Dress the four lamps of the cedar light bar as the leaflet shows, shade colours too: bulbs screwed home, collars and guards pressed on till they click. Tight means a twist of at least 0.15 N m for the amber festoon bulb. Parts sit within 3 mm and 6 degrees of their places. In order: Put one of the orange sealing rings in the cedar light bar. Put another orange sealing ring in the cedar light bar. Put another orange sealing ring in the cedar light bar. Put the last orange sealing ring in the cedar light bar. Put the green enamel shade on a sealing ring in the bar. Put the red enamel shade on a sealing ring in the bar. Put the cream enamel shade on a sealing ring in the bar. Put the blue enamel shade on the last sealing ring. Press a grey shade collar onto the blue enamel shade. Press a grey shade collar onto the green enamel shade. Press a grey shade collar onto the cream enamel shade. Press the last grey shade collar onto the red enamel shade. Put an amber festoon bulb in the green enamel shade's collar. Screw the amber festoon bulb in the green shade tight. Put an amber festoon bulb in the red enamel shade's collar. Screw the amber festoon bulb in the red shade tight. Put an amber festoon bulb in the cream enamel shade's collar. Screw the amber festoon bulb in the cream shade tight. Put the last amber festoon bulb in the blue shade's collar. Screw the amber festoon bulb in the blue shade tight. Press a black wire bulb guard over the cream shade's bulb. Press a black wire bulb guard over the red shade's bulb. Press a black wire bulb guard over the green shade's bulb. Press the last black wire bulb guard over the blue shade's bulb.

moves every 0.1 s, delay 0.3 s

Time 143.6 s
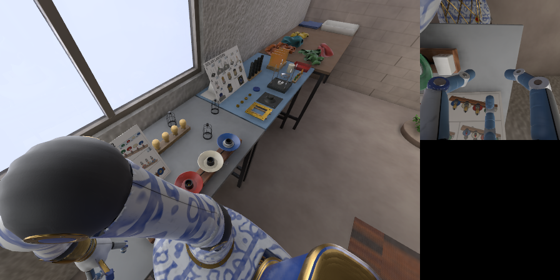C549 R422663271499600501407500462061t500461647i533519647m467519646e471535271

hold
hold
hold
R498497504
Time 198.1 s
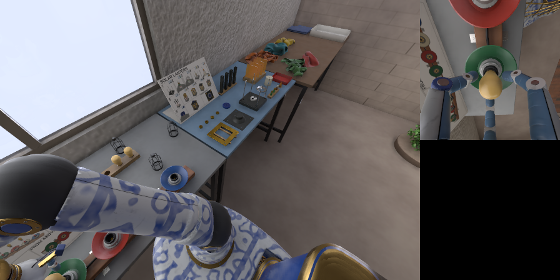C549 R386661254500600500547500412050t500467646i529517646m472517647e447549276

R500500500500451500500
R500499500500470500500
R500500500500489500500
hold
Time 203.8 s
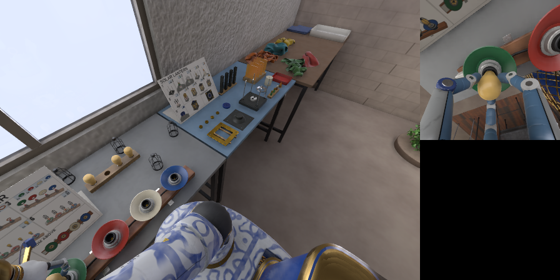C549 R386662254500600500599500490035t500474646i522512646m479515646e455562233

R501498500t500498499i501501499m498501499
R500496500t500493500i508505500m492503500
R500493500t500491500i510507500m490503500
R500486501i508505500
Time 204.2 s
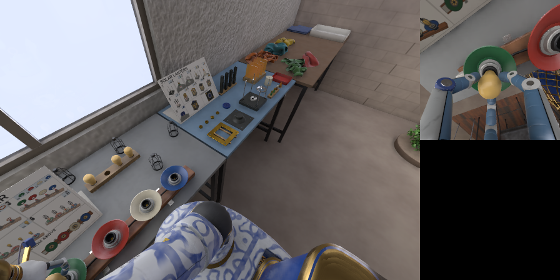C549 R386662254500600500599500489040t500471646i524513647m477517646e456561233

R500475503i504503500m495501500
R499468508500498500500
R498468517500495500500
R496474527500488500500
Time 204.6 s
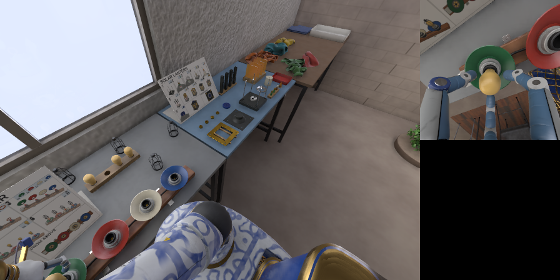C549 R386657254500600500599500489059t500462646i533519646m468519646e458559234

R496484536501476499500
R497493540501466499500
R498497537501460500500
R499498533500458500500
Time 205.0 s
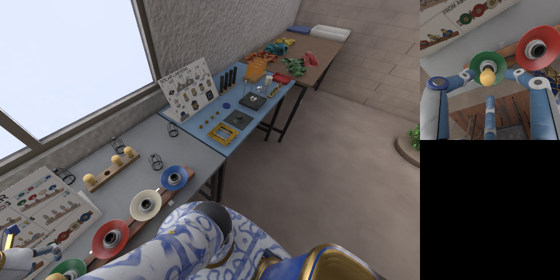C549 R385645263499600500600501503060t500462646i533519646m467519646e457553242

R501499531501458500500
R501499531501457500500e496494522
R502499531501457500500e496495522
R502499531501457499500e496495523
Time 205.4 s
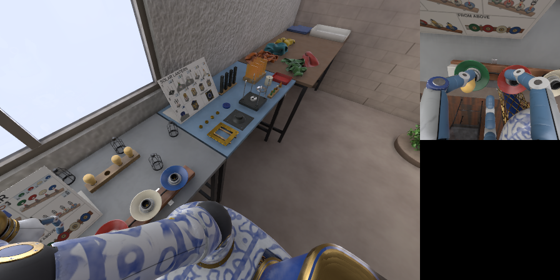C549 R384644278500600500581500558060t500462646i533519646m467519646e454549253

R501499531501457499500e496495524
R501499531500458500500e496496524
R501499531500458500500
R500499531501457500500
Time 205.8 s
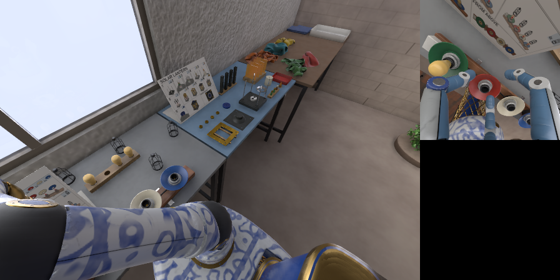C549 R385643291500600500530500595060t500462646i533519646m467519646e453546263

R499499531501457500500
R498498530500457499500
R497498530500457499500
R496499530501457500500
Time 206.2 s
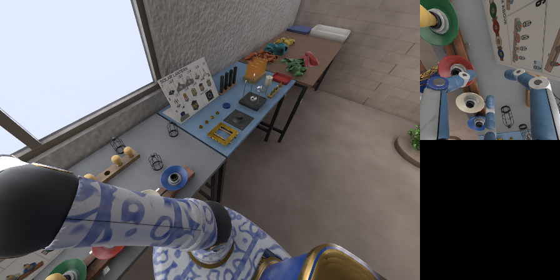C549 R385643304500600500467500594060t500462646i533519646m467519646e451545274

R495500530501458500500
R493499529500458500500
R490499529500457500500e491509521
R488499528501457500500
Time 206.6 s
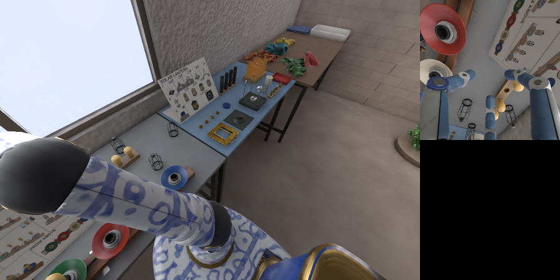C549 R383643317500600500417500556060t500462646i533519646m467519646e449547284

R486500526501457499500
R484499526501457500500
R482499526500458500500
R479500526500460500500
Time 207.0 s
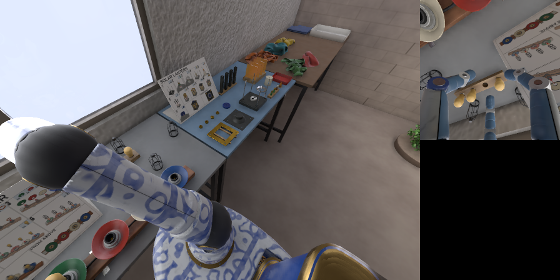C549 R379642329500600500400500496060t500462646i533519646m467519646e445552294

R473504526501464500500
R473511525501473500500
R477523520500484501500
R483532513500493501500
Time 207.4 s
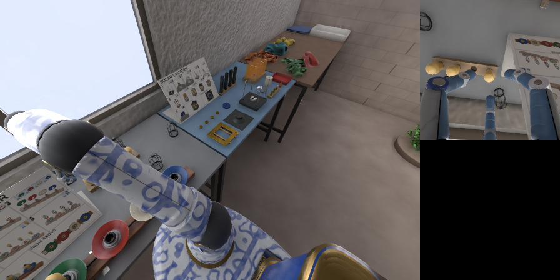C549 R370642341501600500421500439060t500462646i533519646m467519646e438562305

R490535505
R495532500501500501500
R498525498
R499516498
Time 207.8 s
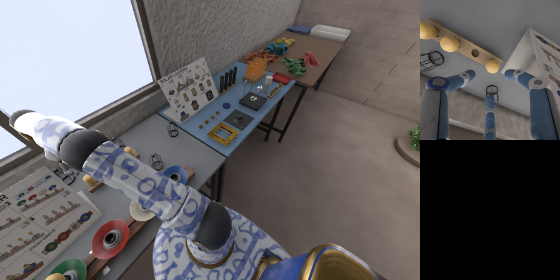C549 R362653348501600500436500423060t500462646i533519646m467519646e432577311

R500509499
R500503500
hold
hold
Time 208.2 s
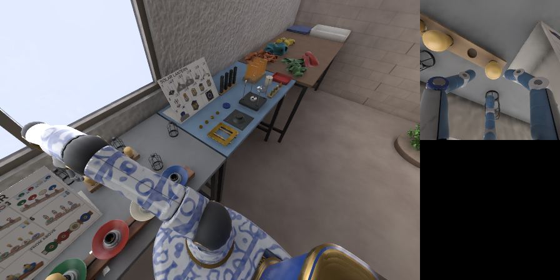C549 R361662348500600500436501423060t500462646i533519646m467519646e430579311

R501506496
R502513493499500500500
R502518494
R501521498
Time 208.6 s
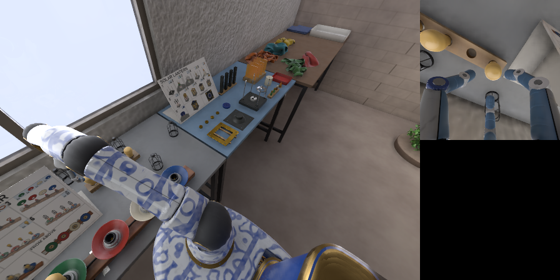C549 R361664347500600500435500424060t500462646i533519646m467519646e430579311

R500521500
R500518500
R500510500
R500503500
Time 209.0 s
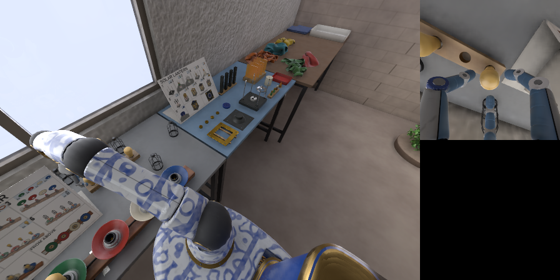C549 R361672345500600500436500424060t500462646i533519646m467519646e429582311

hold
hold
Rt500505500i495497500m504497500
Rt500510500i490494500m509494500
Rt500511500i490494500m510494500
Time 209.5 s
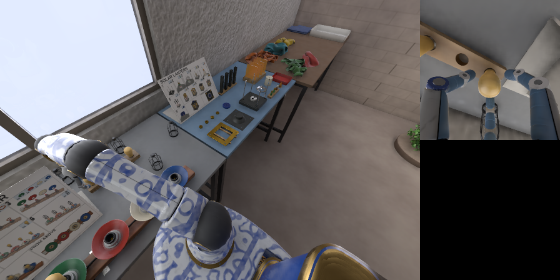C549 R361675345500600500435500424060t500462646i533519646m467519646e429583311

Rt500511500i490494500m510494500
Rt500502500i496498499m503498499
Rt500505498i491495496m508495497
Rt500510496i486492493m514492494
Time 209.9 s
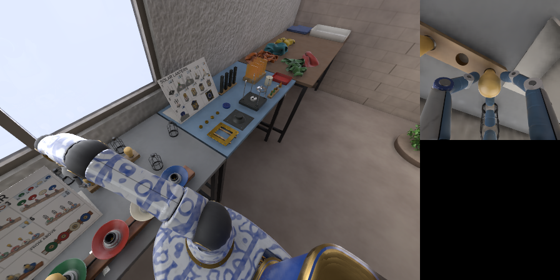C549 R361675345500600500435500424040t500472646i524514647m476514647e429583311

Rt500511496m514492494
R500497500m514493494
R500492500t500510496
R501487501
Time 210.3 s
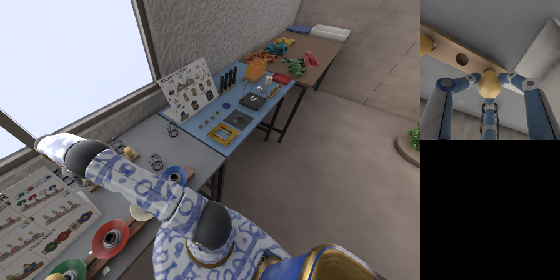C549 R361675345500600500435500424037t500473646i522513646m477513646e429583311

R502483502e503491496
R505480508
R508479515
R509479517
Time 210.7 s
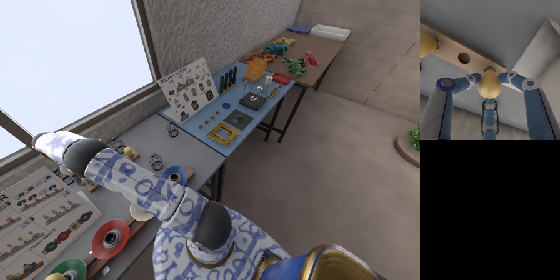C549 R361670346500600500435500424037t500473646i523513646m477513646e430580311

R508479511
R506478499500499500500
R506476490500498500500
R511476485500495500500
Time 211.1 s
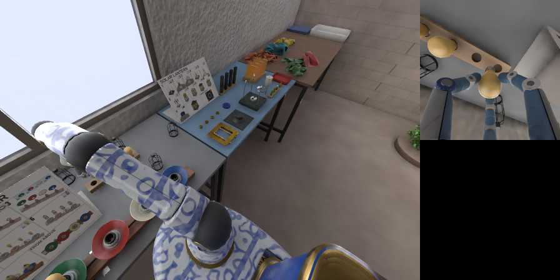C549 R365661351500600499435499424037t500473646i523513646m477513646e433576313

R520480484500490500500
R532486482500479499500
R543492478500464499500
R547495472501453499500
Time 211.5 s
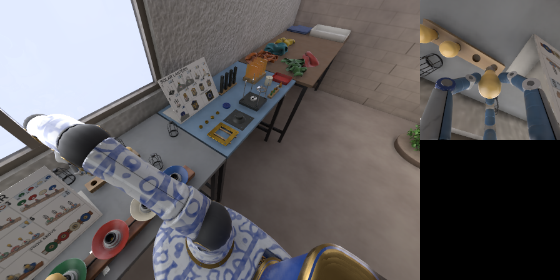C549 R370652346499600500442499419037t500473646i523513646m477513646e438564309

R544496463501448499500
R538497454500445499500
R531497448500444498500e529476483
R525496444500445498500
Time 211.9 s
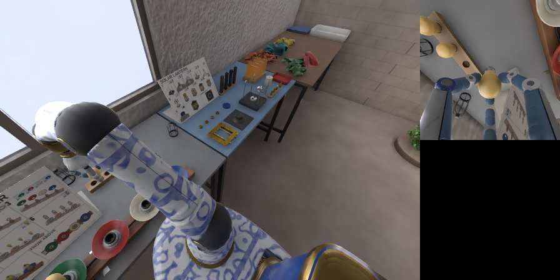C549 R388650334499600501501501400037t500474646i523513646m477513646e454547304

R521497442500445499500
R520497443500446499500
R521497443500448499500
R520498448500458499500
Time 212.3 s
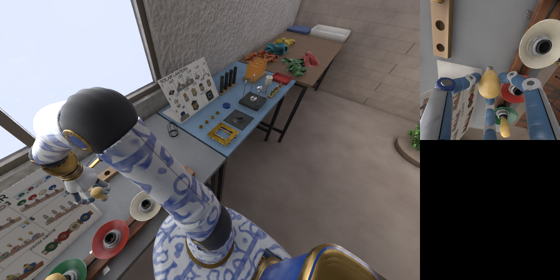C549 R400648311499600500574501433037t500474646i523513646m477513646e466538297

R519501458500472499500
R516506470499485499500
R510510482499494500500i487494495m513492494
R505510491
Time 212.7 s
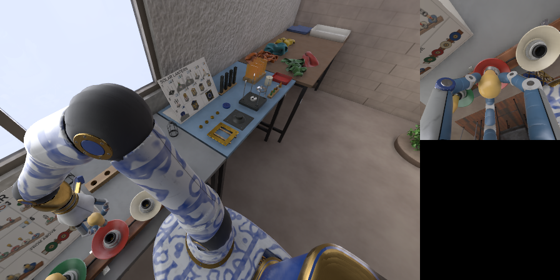C549 R409648290499600501599501488037t500474646i523513646m477513646e473534291

R502507496
hold
hold
hold
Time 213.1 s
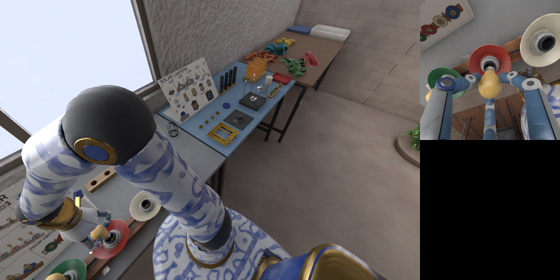C549 R412651284499600500600501494037t500474646i522513646m477513646e473534290

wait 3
R499504501500500499500
R498509501
R498510501
R500509500
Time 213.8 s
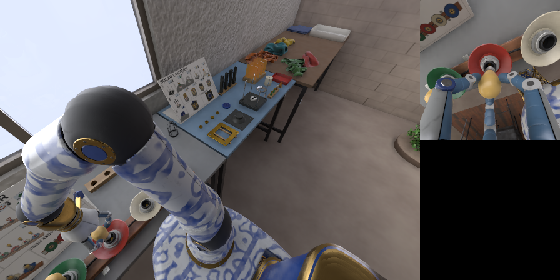C549 R412652285500600500600500494037t500474646i522513646m477513646e471534290

R501508500
R500508501
R500508501
R500506501
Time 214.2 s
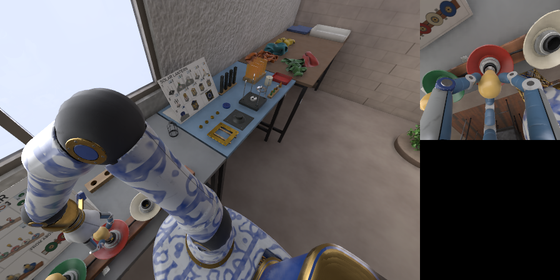C549 R412656285500600500600500494037t500474646i522513646m477513646e468535291

hold
hold
R501501501499523500500
R501501501499546500500t500510496i488493495
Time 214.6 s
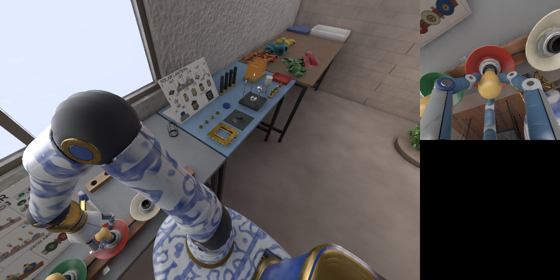C549 R412659285500600500600500494037t500474646i522513646m477513645e467536292

R500501501500556500500
R500501501500557500500
R500501501500557500500
R500501501500557500500
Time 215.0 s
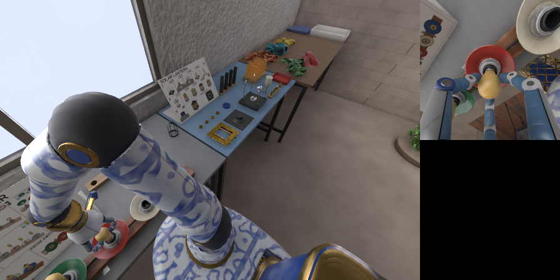C549 R412659285500600500583500444037t500474645i522513646m477513645e467536290

R500501501499557500500
R500501501499557500500
R500501501500557500500
R500501501500557500500
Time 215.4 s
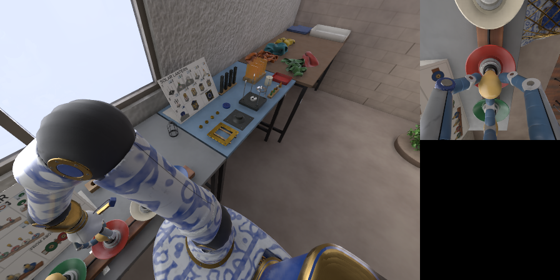C549 R412659285500600500514500401037t500474645i523513646m477514645e466536286

R501501501500556500500
R500501501499556500500
R500501501499557500500
R500501501500557500500
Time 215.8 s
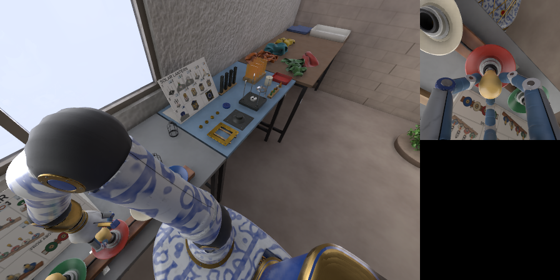C549 R412659285500600500436500423037t500474645i523513646m478514645e466536282

R500501501500557500500i486494495m511490495e498501486
R500501501499557500500
R500501501499557500500
R501501501500557500500
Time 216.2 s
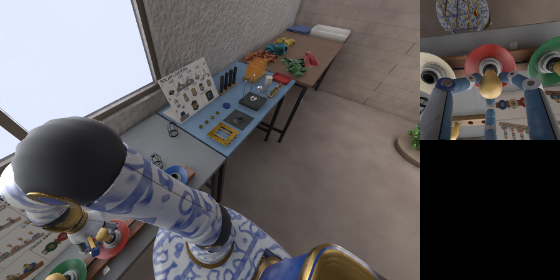C549 R412659285500600500400500496037t500474645i524512646m478514645e466536277

R501501501500557500500
R501501501500557500500
R501501501500557500500
R501501501500557501500
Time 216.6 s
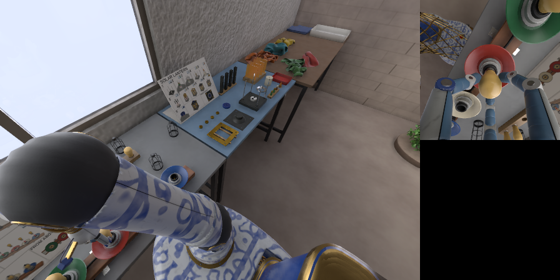C549 R412659285500600500430500571037t500474645i523513646m478513645e465537273

R501501501499557501500e499504484
R501501501499557500500
R501501501500556500500
R501501501500556500500
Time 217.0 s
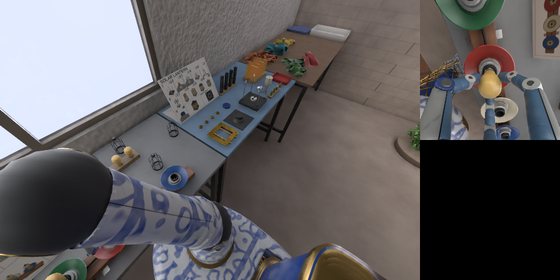C549 R412659285500600500506500600037t500473645i523512646m478513645e465538267

R501501500500557500500i487496495
R501501500500557500500
R501501500500557500500
R501501500499557500500
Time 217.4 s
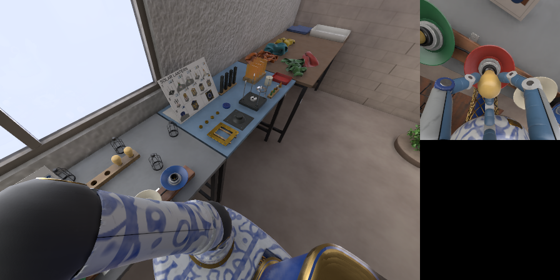C549 R412660285500600500578500563037t500473646i523512646m477512645e464540260

R500501501500557500500e496512476
R501501500500553500500
R500501500500533500500
R500501501500512500500i489494496m513493495
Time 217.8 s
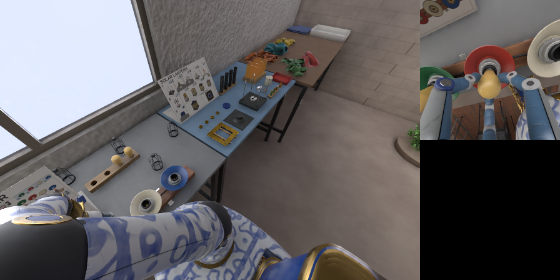C549 R412660285500600500599500484037t500473645i522513645m476512645e463544251

hold
hold
R501500500500500500500t500505498i494497498m507496498
R501499500t500499500i499500500m500499500
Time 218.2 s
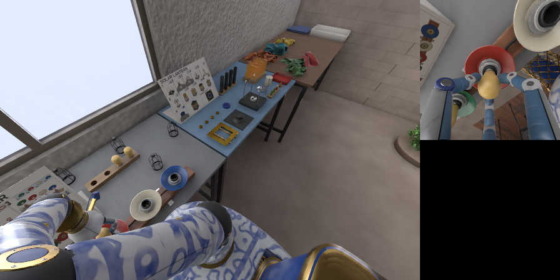C549 R412660285500600500590500456037t500473645i522513646m476512645e463546248

Ri501501500m499500500
R500501501500496500500t500499500i501501500m499501500
R500501500500477500500t500499500i502501500m499501500
R500501500500457500500t500498500i502501500m499501500
R500500501500447500500
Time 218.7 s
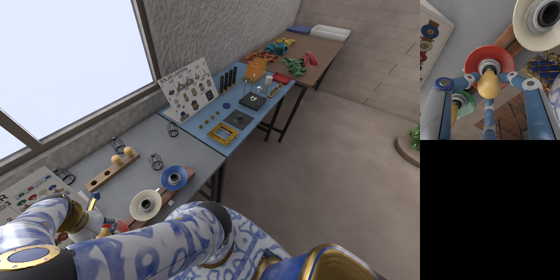C549 R412660285500600500591500458040t500471646i523514646m474513646e463546248

R500499500501445500500
R500499500501445500500t500499500i503502500m499502500
R500500500500446500500t500499500m498502500
R500500500500446500500t500498501i503502501
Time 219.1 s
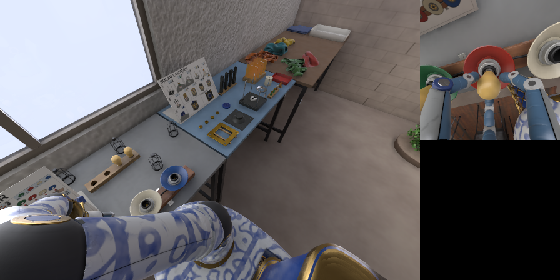C549 R412660285500600500596500528044t500469646i525515646m473514646e464542256

R500499500500445500500m499502501
R500499500500445500500e501496513
R499500501500445500500i501500500
R500500500500445500500
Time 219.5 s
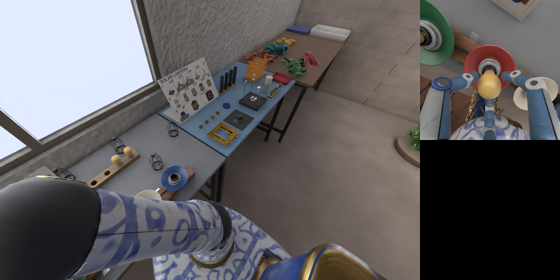C549 R412660285500600500545500589049t500468646i528517647m472516646e464539264

R500499500500446500500
R500499500501446500500
R500500500501445500500
R500500500500445500500
